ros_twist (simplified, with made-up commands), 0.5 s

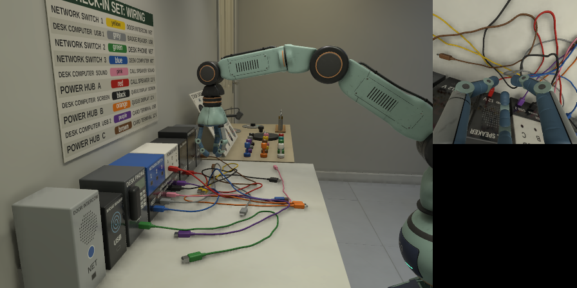R 612 -81 106, -1 0 -100, 12 99 0, 26, tips 0 -21 147, 18 10 147, -18 11 147. Base. Camera 393 1000 381, 18 -96 -22, -98 -19 -1

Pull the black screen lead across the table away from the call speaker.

twist: {linear: {x: 0.018, y: 0.011, z: 0.000}, angular: {x: -0.01, y: 0.00, z: -0.96}}
gripper: {position: 0.013}
thumb: {thumb_x: 0.000, thumb_y: 0.004, thumb_z: -0.002}
index: {index_x: -0.005, index_y: -0.002, index_z: -0.002}
middle: {middle_x: 0.005, middle_y: -0.002, middle_z: -0.002}
cmd_vel: {linear: {x: 0.000, y: 0.000}, angular: {z: 0.000}}
